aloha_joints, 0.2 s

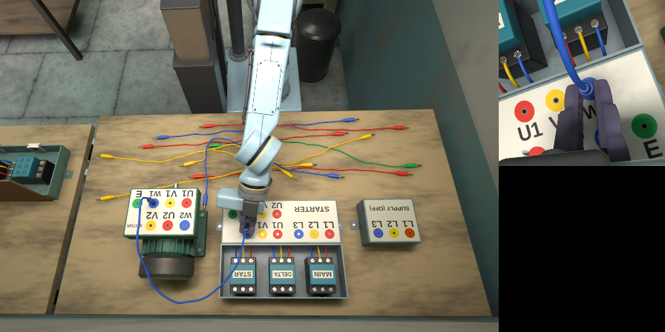R joints 87 21 -11 98 -3 21 -3, -13 -610 89, -13 -67 -73, -98 18 1, 10. Torso joints 292. Base. Camera 13 -753 779, -3 40 -92, 100 -1 -4
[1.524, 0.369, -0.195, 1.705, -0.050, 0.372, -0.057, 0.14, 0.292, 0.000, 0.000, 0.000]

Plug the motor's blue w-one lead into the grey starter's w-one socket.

[1.528, 0.382, -0.191, 1.719, -0.040, 0.350, -0.054, 0.00, 0.292, 0.000, 0.000, 0.000]
